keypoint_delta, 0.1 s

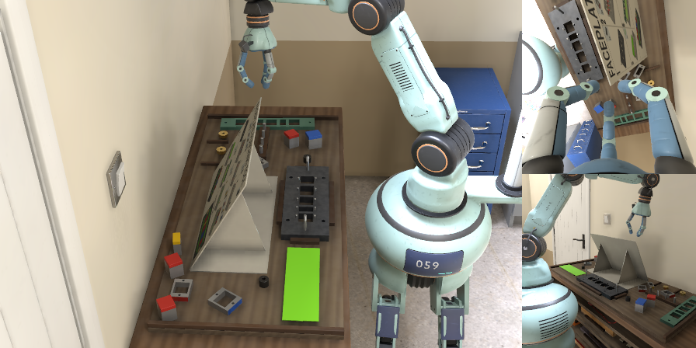R -27 839 1677, 1 98 -21, -59 17 79, 33, tips 0 -25 146, 21 12 147, -21 12 147. Base. Camera 1165, -2 56 83, 100 3 0

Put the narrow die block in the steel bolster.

R485508535485496484513502508t500500500i500501500m500500500 B500500500
